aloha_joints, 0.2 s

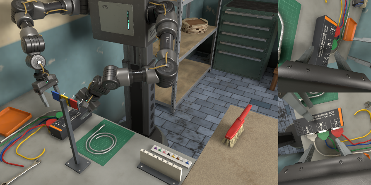R joints 98 18 -118 84 -52 15 74, 586 -113 137, 1 24 -97, 100 -7 0, 70. L joints 63 26 -75 93 -51 -14 -39, 565 15 99, 22 -62 -76, -6 -78 62, 70. Torso joints 818. Base. Camera 1271 731 839, -73 -39 -56, -45 89 -2
[1.098, 0.448, -1.315, 1.617, -0.891, -0.247, -0.679, 0.64, 1.715, 0.308, -2.054, 1.471, -0.913, 0.256, 1.288, 0.64, 0.818, 0.000, 0.000, 0.000]

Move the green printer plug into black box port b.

[1.131, 0.484, -1.295, 1.687, -0.944, -0.239, -0.618, 0.64, 1.734, 0.310, -2.062, 1.476, -0.911, 0.274, 1.292, 0.64, 0.819, 0.000, 0.000, 0.000]
